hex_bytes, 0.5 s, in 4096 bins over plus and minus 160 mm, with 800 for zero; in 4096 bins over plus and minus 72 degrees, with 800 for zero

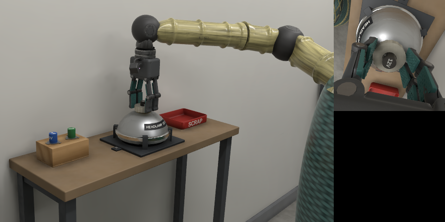R -57 340 1243, 0 100 0, -77 0 64, 54. Camera 466, 1 28 96, 100 -5 0

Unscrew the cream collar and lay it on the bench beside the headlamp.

80D8017F68087FE1BD9A2
